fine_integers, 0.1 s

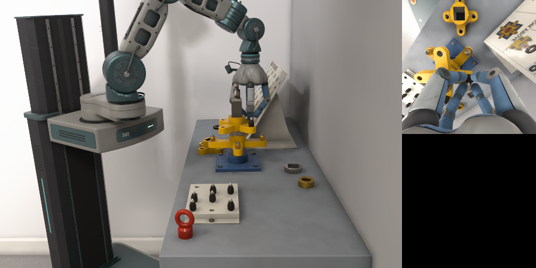R 450 274 158, 0 -3 -100, 84 55 -2, 19, tips 0 -18 157, 18 0 157, 0 19 156, -19 0 157. Base. Camera 1111 -841 482, -59 76 -29, 80 60 -4
45002,27426,15813,14842,27530,-393,1852,0,-1831,15657,1836,0,15688,0,1921,15618,-1899,0,15690,0,0,0

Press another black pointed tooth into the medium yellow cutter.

45045,27390,15914,14848,27528,-388,2618,0,-2270,15706,2169,0,15693,0,2249,15664,-2188,0,15694,0,0,2
